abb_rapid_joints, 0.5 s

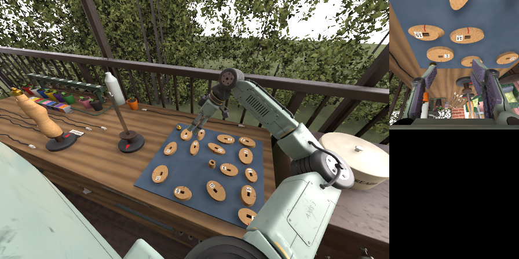R joints 26 89 -67 100 113 -89 -29, 634 293 120, -22 46 -86, -95 -31 8, 69. Torso joints 567. Base. Camera 227 44 505, 64 40 -66, 53 -85 0
MoveAbsJ [25.9,88.7,-67.1,99.8,112.6,-89.1,-28.8], vmax, fine, tool0;
g_MoveTo 68.7;
Set_torso [567.3];
Set_base [0.0,0.0,0.0];

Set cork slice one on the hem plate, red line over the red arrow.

MoveAbsJ [34.8,86.7,-67.5,90.5,112.5,-95.3,-43.1], vmax, fine, tool0;
Set_torso [566.2];
Set_base [0.1,0.1,0.0];
